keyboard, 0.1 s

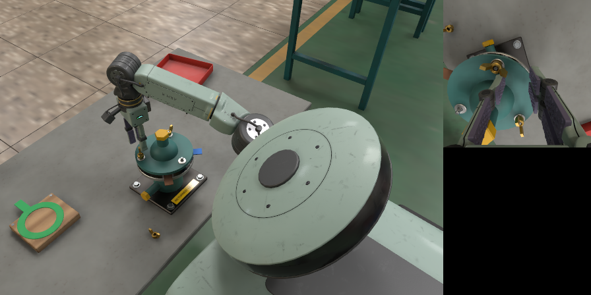R -242 817 840, 1 100 0, -58 1 81, 36. Base. Camera 1004, 0 71 70, 100 0 0

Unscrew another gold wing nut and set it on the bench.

> d2 r6 s4 x1
